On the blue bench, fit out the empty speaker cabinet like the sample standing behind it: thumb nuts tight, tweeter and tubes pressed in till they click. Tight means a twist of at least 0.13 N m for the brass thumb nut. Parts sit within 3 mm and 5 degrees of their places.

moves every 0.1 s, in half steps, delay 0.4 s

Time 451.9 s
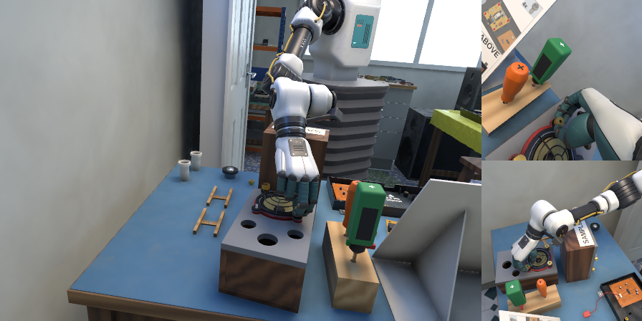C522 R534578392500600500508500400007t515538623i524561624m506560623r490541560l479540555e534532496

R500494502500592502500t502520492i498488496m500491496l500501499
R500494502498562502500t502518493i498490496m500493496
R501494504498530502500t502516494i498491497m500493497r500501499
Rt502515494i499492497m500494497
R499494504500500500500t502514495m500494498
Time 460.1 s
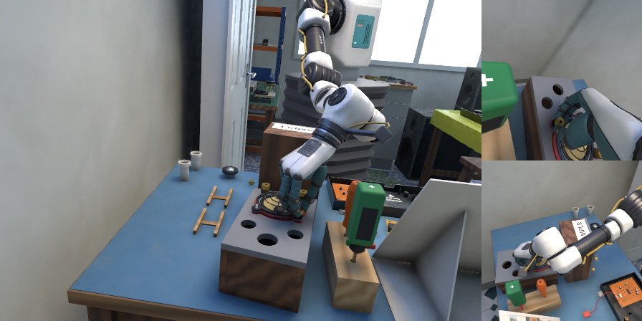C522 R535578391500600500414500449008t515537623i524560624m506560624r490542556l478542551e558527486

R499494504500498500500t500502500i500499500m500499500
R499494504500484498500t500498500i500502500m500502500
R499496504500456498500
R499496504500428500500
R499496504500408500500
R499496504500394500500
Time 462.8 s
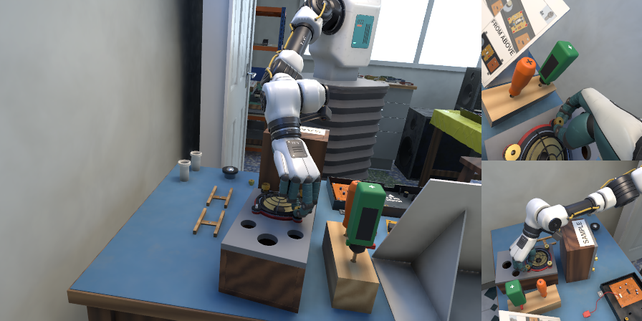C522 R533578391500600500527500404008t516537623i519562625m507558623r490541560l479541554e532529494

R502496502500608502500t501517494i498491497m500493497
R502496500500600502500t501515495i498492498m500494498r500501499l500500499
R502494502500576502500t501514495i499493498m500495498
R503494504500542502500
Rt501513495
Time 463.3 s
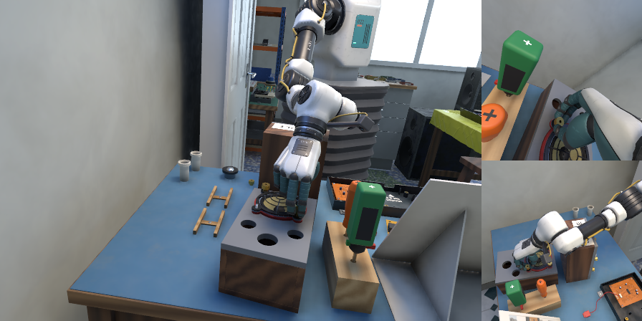C522 R534578392501600500449500414008t515537623i524560625m506559624r490543557l478542552e546535494

R499496504500502500500i499494498
hold
Rt501510497i499495498m500496498
R501496504500498500500t500504499i500498499m500499499
R501496504500492500500t500499500i500501500m500501500
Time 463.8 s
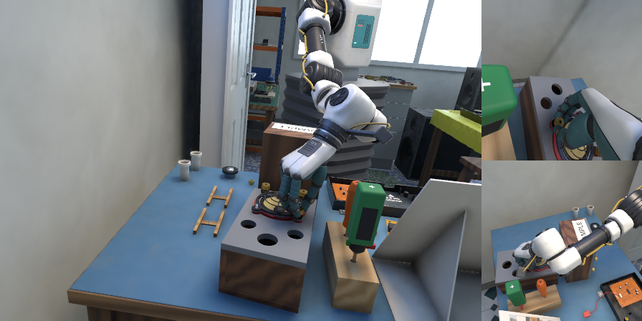C522 R535578391500600500413499450009t514536623i524560625m506560625r490543556l478542551e559527485

R499496504500464500500t500498500i500503500m500503500
R499496504500436500500m500502500
R499496504500412500500
R499496504500396500500i499500500
R499494504500390500500i500499500
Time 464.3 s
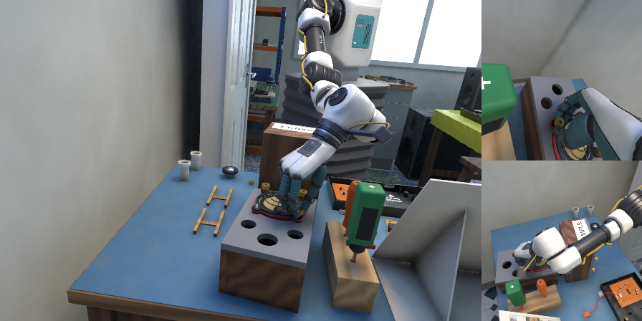C522 R535578391500600500415500447011t514535623i524562625m506561624r490543556l478542551e559527486

R499494504500392500500
R500494502500400498500
R502496502500408498500
R500494502500414498500
R500494502500420498500
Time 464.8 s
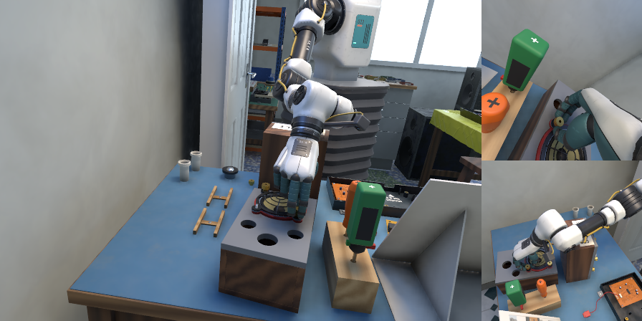C522 R534578392499600501475500403014t514534623i524564625m506562624r490543556l478542551e542535495

R500494502500444498500
R501494504498472498500
hold
R501496506
R501496504500500500500
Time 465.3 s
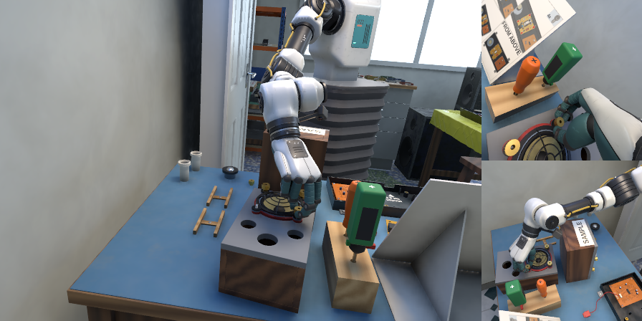C522 R534578391500600501545501411014t515534623i524563625m506563624r490543556l478542551e533527492

hold
hold
R503496504500502500500t501497501i499501500m500501501r500497510l501497509
R503496504500508500500t502511497i499494498m500495498r500497509l501497508
R503496504500532500500t503519493i498490497m500491496r500498504l501499504
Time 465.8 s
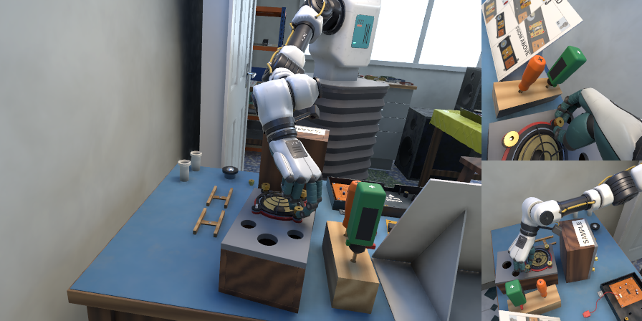C522 R534578391500600500551500414014t514534623i524563625m506563624r490543556l478542551e533524490

R503496504500558500500t503520493m500491496r500500497l501501498
R503496504498576500500t503521492i498489497m500492497r500500497
R505494503498584500500t503524489i498487495m499490496r500500497l500500498
R505496503500592502500t504527487i497485494m499489495r500501497l500500498
R504496501500600500500t504528486i497484494m499488494
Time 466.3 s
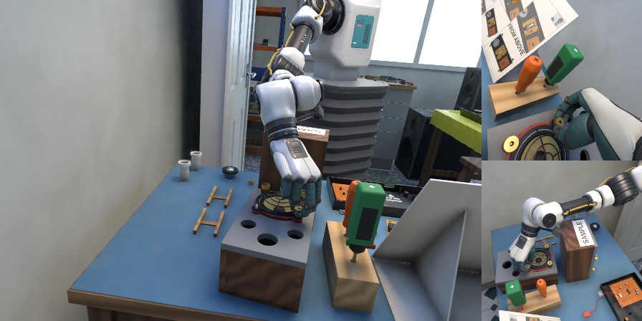C522 R534578391500600501540500408009t515536623i524561624m506560623r490541563l479540557e533526491

R502496500500608500500t504529486i497483494m500486494r500501497l500501498
R502496500500612502500l500501498
R502494500500606502500t504527487i498484494m500488495r500501498
R502496502500594502500t503523490i498488495m500491496l500501498
R502494502500562502500t502516494i498492497m500494498r500501499
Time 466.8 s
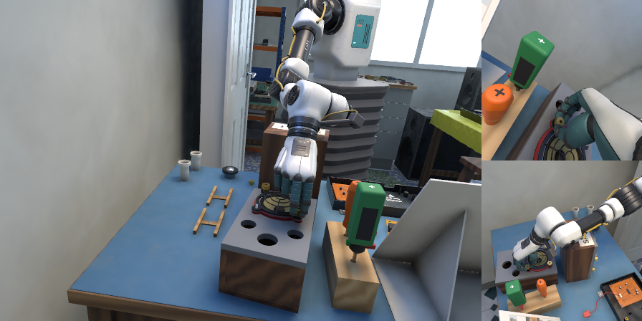C522 R534578392501600500468500405007t515538623i523561625m505559623r490541558l479540553e539535496

R500494502500530502500t502513496i498494498m500496498
Rt502510496i498495498m500496498
Rt502509497i499496499m500497499
hold
Rt501505499i499498500m500499500
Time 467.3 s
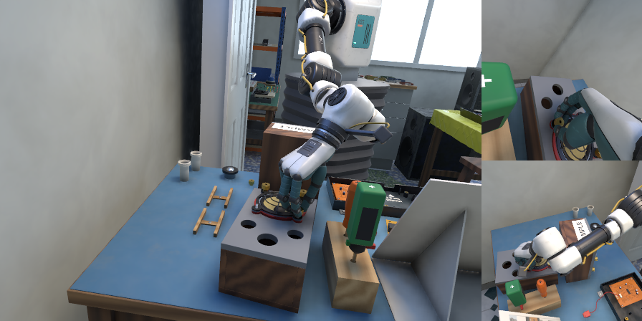C522 R535578391500600500414500449008t514537623i524559625m506559624r490542556l478542551e558527486

R501496504500498500500t500501500i500499500m500499500
R501496504500482500500t500498500i500502500m500502500
R501496504500452500500t500498500m500503500
R499496504500426500500
R499496504500406500500
R499496504500392500500
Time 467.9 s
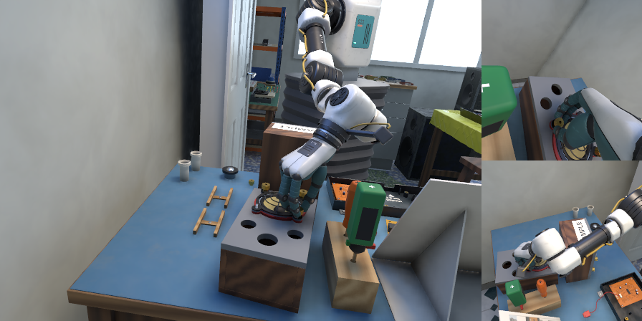C522 R534578391500600500413499450010t514535624i524560625m506560625r490543556l478542551e559526485

R499496504500388500500m500499500
R499494504500396498500
R501494504500404498500
R500496502500410498500
R500496502500416498500
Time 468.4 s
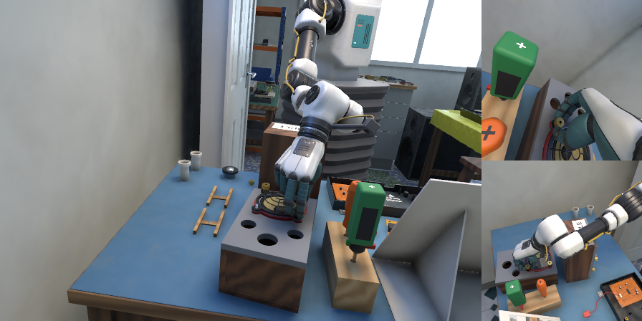C522 R534578391499600500456500410015t514533624i524562625m506563625r490543556l478542551e545535494

R498496502500428500500m500499499
R499496504500454500500
Rt499499500
hold
R501496504
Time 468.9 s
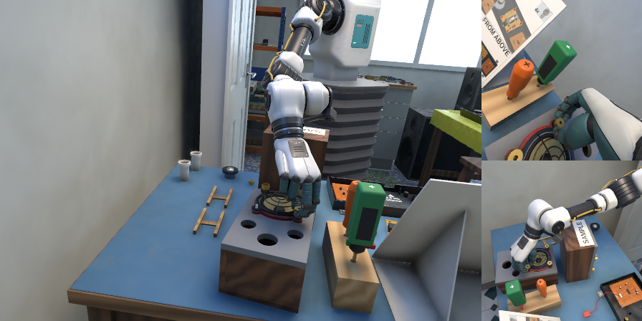C522 R534578391500600500533500406014t515533623i524562625m506562625r490543556l478542551e533529493

Rt498499500
Rt499498501i500498500m500500501r500498505l501498504
R501496504500502500500t501508498i499495499m500497500r500498509l501497508
R501496504500504500500t504526489i497486495m500489495r500499506l501498506
R501498504500524500500t506539479i496480491m499482490r500501500l500500501
R503496504498552500500t505531485i497483493m499486493r500500497l501501498
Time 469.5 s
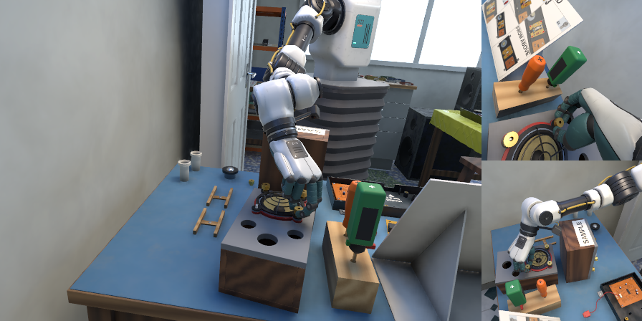C522 R534578391500600500551500414014t515533623i524562625m506561624r490543556l478542551e533524490

R503494504498572500500t504531485i497482493r500500497
R503494504498584500500r500500497l501501498
R502496502500588500500t503527487i497484494m501489495l500500498
R502496502500596500500t502522490i498487495m501491496r500501497l500500498
R502496502500606500500t502518493i499489496m501493497l500500498
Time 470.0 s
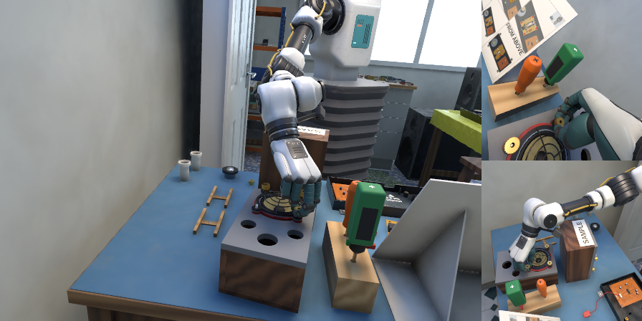C522 R534578391500600501538501407006t515537622i523560625m504558623r490541561l479540556e533527493

R502496502500612502500t501514495i499491497m501495498r499501498
R502496502500606502500t500511496i499493497m500496498l500501499
R502496502500598502500t500509497i499494498m500497499r499501499l500501499
R502496502500572502500t501508497i499495498
R501494504500540502500t501507498i499496499m500498499l500501499
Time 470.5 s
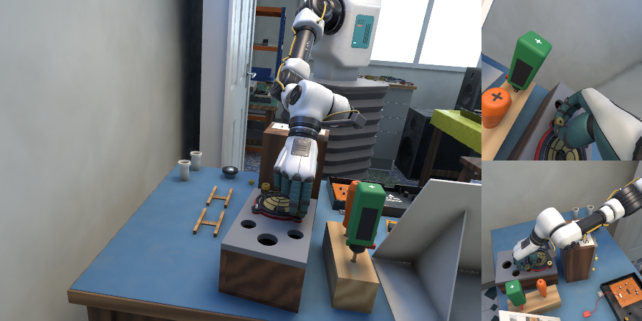C522 R534578391501600500464500407007t515537623i523560625m506559624r490542557l479540553e542535495

Rt502509497m500496498
Rt502511497i499494498m500495498
Rt502512496
R501496504t502514496i498492498m500494498
Rt502513496
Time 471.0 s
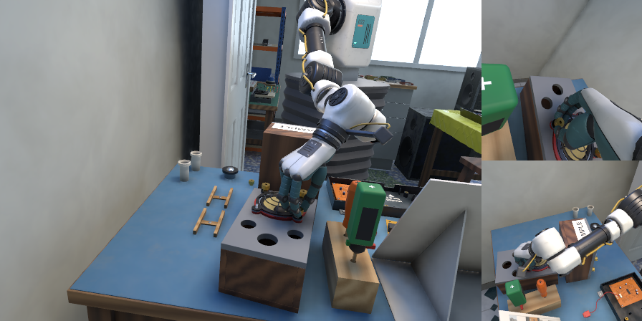C522 R535578391500600500413500450009t513536623i524560625m506560624r490543556l478541551e559526485

R501496504500498500500t501506498i499497499m500497499
R501496504500496500500t500499500i501500500m500501500
R501496504500476500500t500497500i501502500m500503500
R499496504500446500500
R499496504500422500500
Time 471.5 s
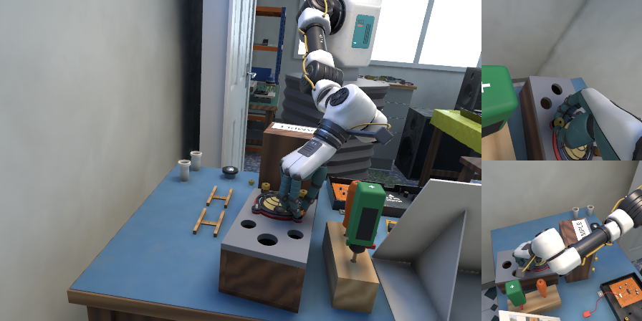C522 R535578391500600500413500451009t514536623i524560625m506560624r490543556l478542551e559526485

R499496504500404498500
R499496504500392498500m500499500
R499494504500390498500m500499500
R500494502498396498500i499500499
R500494502498406498500
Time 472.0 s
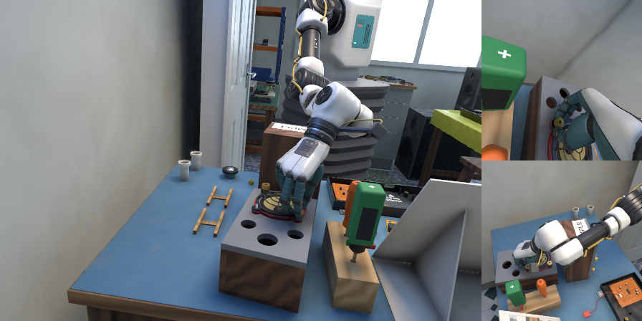C522 R534578391499600501437500423014t514533623i525562625m506562625r490543556l478542551e552533491

R500496502498412498500
R500496502500418500500
R498496502500434500500
R499496504500462500500
R499496504t498500500
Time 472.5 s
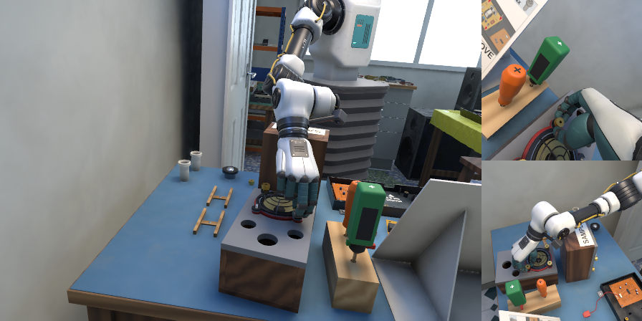C522 R534578391500600500516500401014t514533623i524562625m506562625r490543556l478542551e534532496

hold
R501496504t498499500
Rt500496501i500498501m500498501r500497510l501497509
Rt501496501
R501496504500506500500i500497500
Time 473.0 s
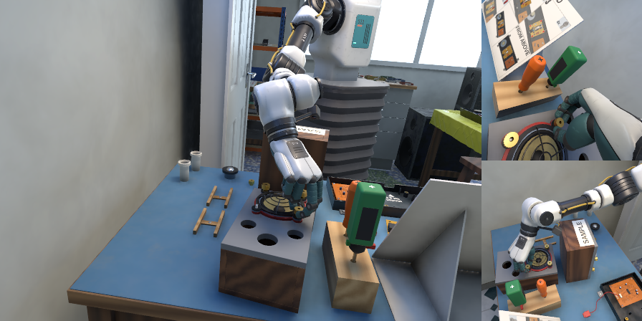C522 R534578391500600500551500414013t514534623i524562624m506562625r490543556l478542551e533524490

R501498506500530500500t502513497i499495498m500494497r500500502l500500501
R501498506500556500500t504529488i497487494m500487492r500501497l500500498
R503498506500574500500t505535483i497484493m499484491r500500497l501500497
R503496504500584500500t504529486i497485494m499486493r500500497l501501497
R505494503498590500500t504527487i497484494r500500497
R504494501498600500500t503524489i497485494m500488494l501501498
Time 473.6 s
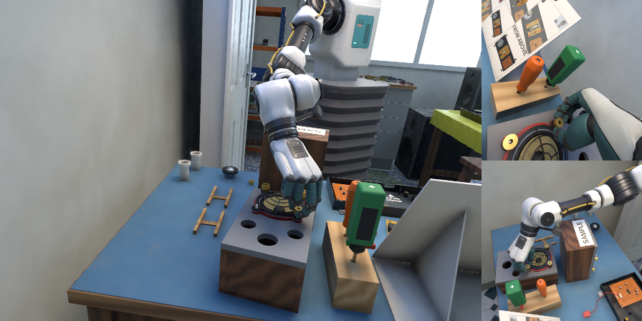C522 R534578391500600500545500411012t514533623i524561625m506560625r490540566l479539559e533526491

R504496501498608500500t502521491i498487495m500489495r500500497l500500498
R502496500500610500500t502518493i498489496m501491496r500501497l500500498
R502494500500606502500t501516494i498490497m501492497l500500498
R502494500500596502500t501513496i498492498m501494498r500501497l500501498
R502494502500566502500t501512496i499494498m500495498l500501498
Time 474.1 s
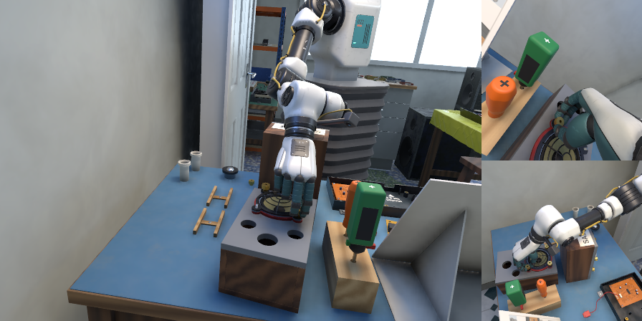C522 R534578392500600500478500403007t515537623i523560625m505558624r490540561l479540555e539535496

R503494504500532500500t501510496i499495498m500496498r500501498
R501496504t501508497i499496498m500496498l500501499
Rr500501499
R501494504500500500500t502512496i499493498m500494497r500501499
Rt501509498i499496499m500496499r500501500
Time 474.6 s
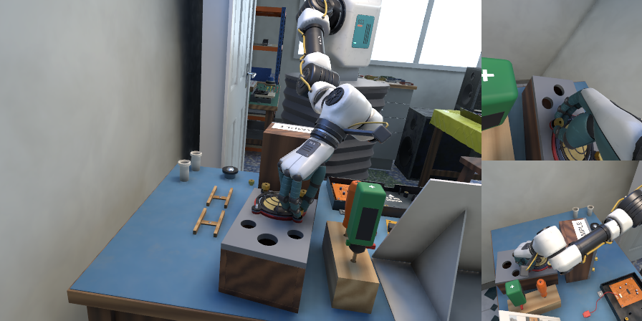C522 R534578391500600500415500447009t514536623i523560625m506559625r490541557l478541552e558527486

R501496504500498500500t500501500i500499500m500499500r500500501
R501496504500484500500t500498500i500502500m500502500r500499500
R501496504500456500500t500498500i500502500m500502500r500499500
R501496504500428500500
R499496504500408500500
R499496504500392500500i500499500
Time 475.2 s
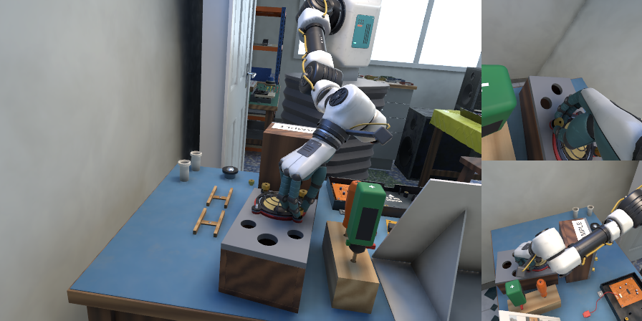C522 R534578391500600500413500450010t514535624i524561625m506559625r490543556l478542551e559526485

R499496504500390500500
R500494502500396498500
R500494502500404498500
R500496502500412498500
R499496504500416500500
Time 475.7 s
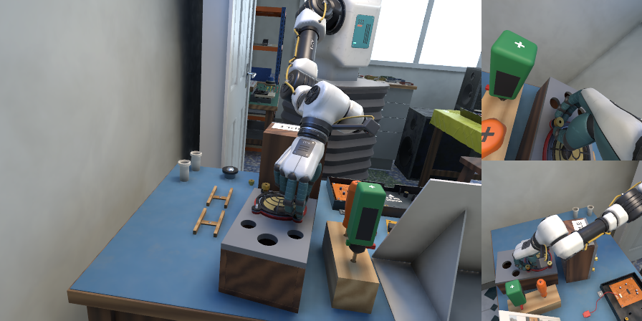C522 R534578391500600501455500411014t514533624i524563625m506562625r490542556l478542551e545535494

R499496504500426500500m500500499
R499496504500452498500
R501496504500480498500
R501498504t498499499
hold
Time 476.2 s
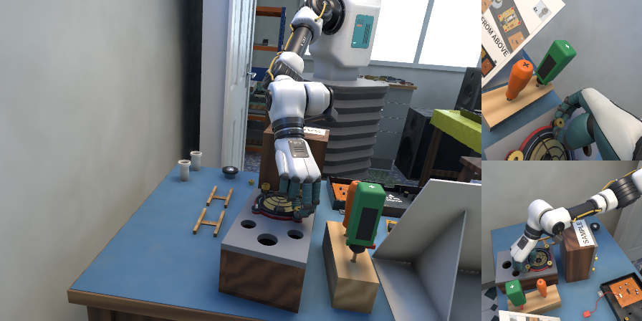C522 R534578391499600500531501405013t515533623i524562625m506562625r490542556l478542551e533529493

hold
Rt499497501m500501501r500500502l500499502
Rt501500502i500498500m500498501r500499510l501497508
R501496504500508500500
R501496506500532500500t501501501l501499506
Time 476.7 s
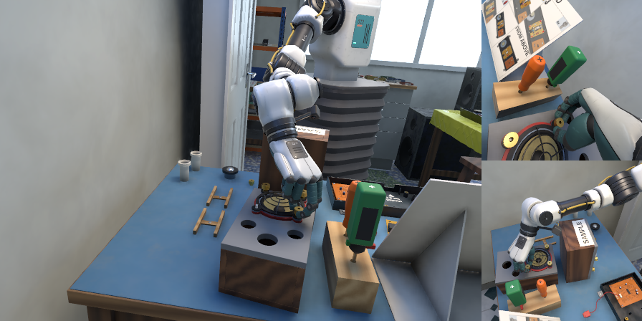C522 R534578391500600500551500414014t514533623i524562625m506562624r490542556l478542551e534524490

R503498506500558500500t502513496i498493498m499494497r500500501l500500501
R503498506500576500500t504527487i497486494m499487492r500500497l500501498
R503498506498586500500t505528486i497485494m499486492l501500497
R505496503498592502500t504525489i498485494m500487494r500500497l501501497
R504494501500600502500t503523490m500488495r500500497l501501498
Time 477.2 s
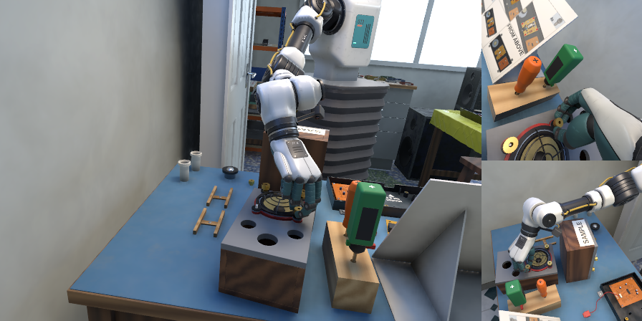C522 R534578391500600500540500408012t514534624i524561625m506560625r490541566l479539559e533526491

R504494501500610500500l500500498
R504496501500610500500t502521492i497487496m499490496r500500497l500500498
R504496501498604500500t502518493i497490497m499492497r500500497l500500498
R504494501500592502500t502514495i497492498m499494498l500501498
R503496504500562502500t502511496i498494498m500495498r500501497l500501498
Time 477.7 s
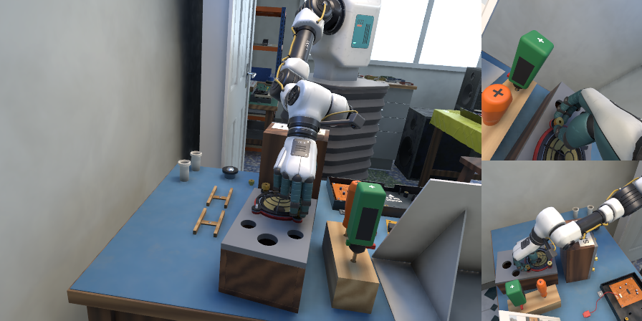C522 R534578391500600501468501405007t515537623i525559625m507558624r490541562l479540555e540535496

Rt502508497i499495498m500496498l500501498
R501496504t501506498i499495498m500497499
Rr499501499l500501499
Rt501511497i498494498m500496498
Rt502515495i498491497m500493497r499502499
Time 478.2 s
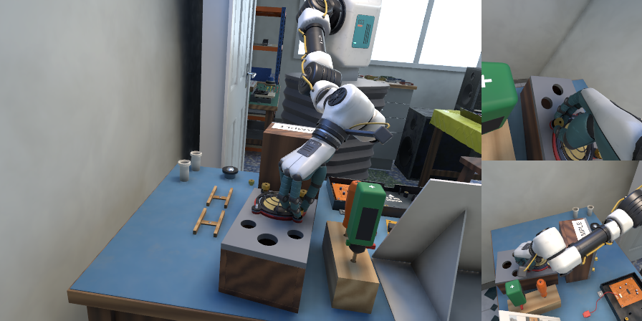C522 R534578391500600500414500450009t514536623i524560625m506559625r490541558l479541552e558527486

Rt502516495
hold
R502496502t502515495
Rt502513495
Rt502512496i498492497m500495498
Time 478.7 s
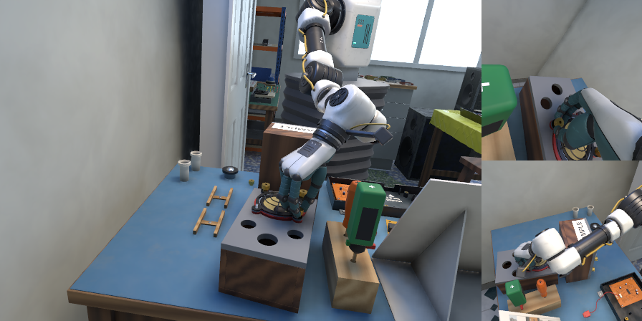C522 R534578391500600500413500450009t514536623i524560625m506559625r490543556l478542551e559526485

Rt502511496i499493497
Rt502510497i499493498
Rt501506498i499496499m500497499
Rt500501500i499500500m500499500
R501496504500484500500t500498500i500502500m500502500
R501496504500454500500t500497500i500503500m500503500
R501496504500428500500t500498500
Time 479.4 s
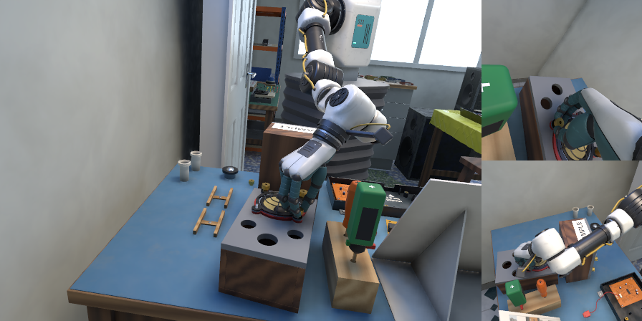C522 R534578391500600500413500450009t514535623i524559625m506559625r490543556l478542551e559526485

R499496504500408500500
R499494504500394498500
R499494504500390498500
R499494504500396498500
R498496502498404500500t501499500m500501500r500499502l500499501
R498496502500410500500r500500503l500500502
